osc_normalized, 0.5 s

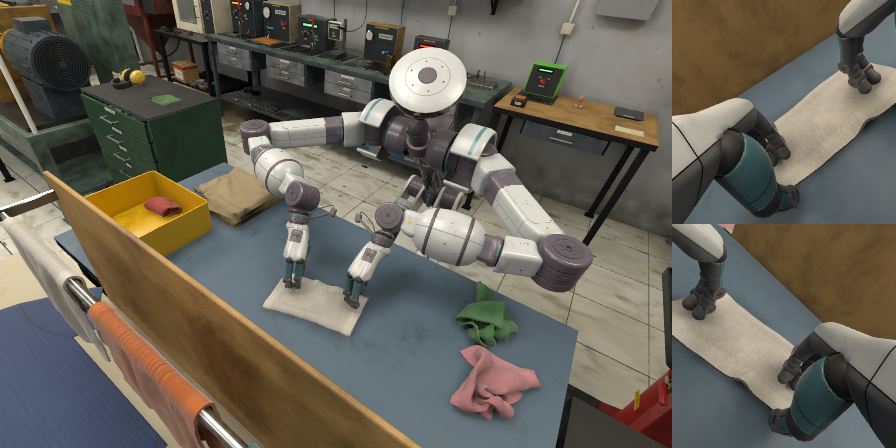R 748 -57 24, 9 5 -100, 90 43 10, 38, tips 21 29 153, 30 87 154, 6 88 154. L 689 123 24, 10 2 -99, -99 -14 -10, 39, tips 21 -29 153, 30 -88 155, 6 -88 155. Base. Camera 1312 462 825, -65 -45 -61, -60 80 5

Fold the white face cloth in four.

[-0.032, -0.011, -0.005, 0.001, -0.007, -0.009, 0.99, 0.012, 0.164, -0.046, 0.000, -0.107, -0.027, 0.000, -0.076, -0.017, -0.037, -0.003, -0.004, 0.007, -0.029, 0.011, 1.00, 0.018, -0.175, -0.049, 0.000, 0.122, -0.035, -0.001, 0.060, -0.021, 0.000, 0.000, 0.000]
